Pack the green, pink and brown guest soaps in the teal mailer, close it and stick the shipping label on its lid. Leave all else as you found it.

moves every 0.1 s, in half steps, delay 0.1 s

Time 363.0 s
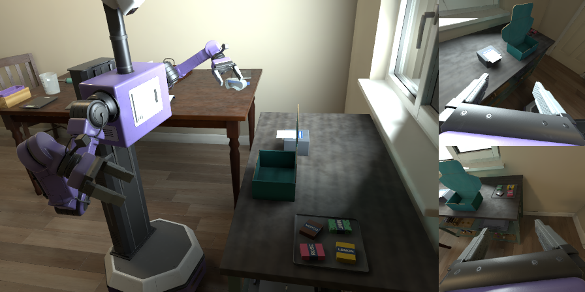C528 R437617418583555502504498400094e374654462 L511616632538555426410502456094e419627688

hold
B505500503
B518500511
B534501521
B547501528
R513506498 L510504497 B551501529
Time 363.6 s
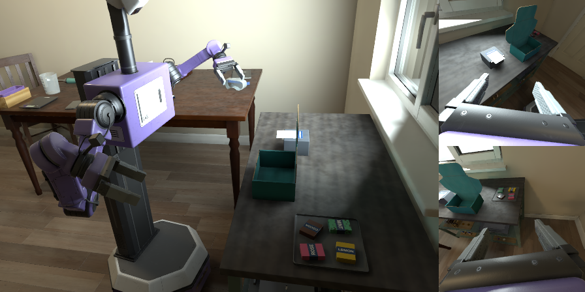C528 R450616416583555505508498400094e383654459 L516616633541555427412503452094e422627686

B546501526
B532501520
R490494503 L492498503 B515500510
hold
hold
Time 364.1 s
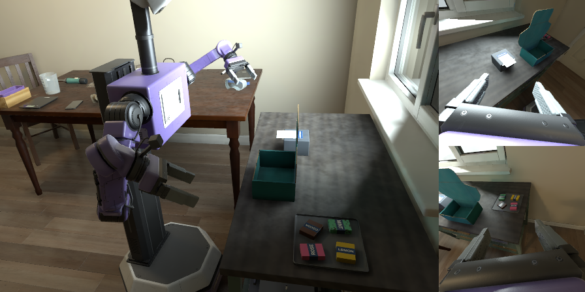C528 R479617414582556511514498401094e410654452 L529617635545556430415502447094e431627680

hold
hold
hold
hold
hold
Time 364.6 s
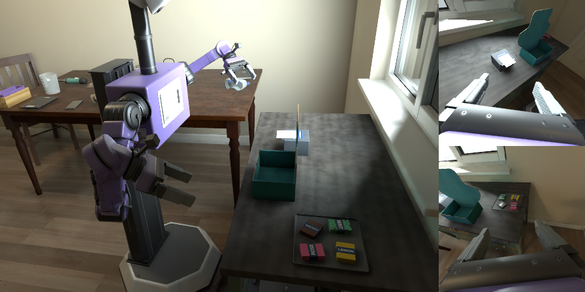C528 R477617414583555511514498401094e410654452 L529616635545555430415502447094e431628680

hold
hold
hold
R500498497500502500500
R500492490500506497500
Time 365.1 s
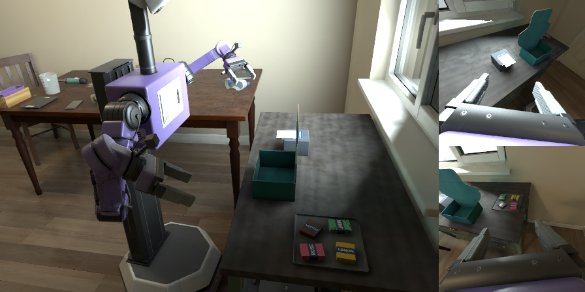C528 R477617414583555511514498401094e410654452 L528616635545555430415502447094e431627680

R499484478501512494500
R497474462500520490500
R495464449502528486500
R490452436504538482500
R483442423506544478500
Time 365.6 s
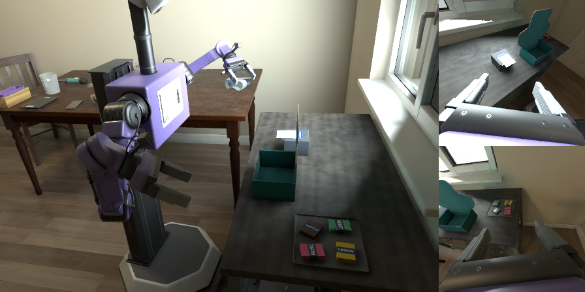C528 R477612407586550500502498400094e412654451 L528616635545555430415502447094e431627680

R473434413509552471500e560492493
R463428403512558466500e567488493
R450424395517562460500e576482491
R434422387521566455500e577474490
R417424385526570448500e582466489
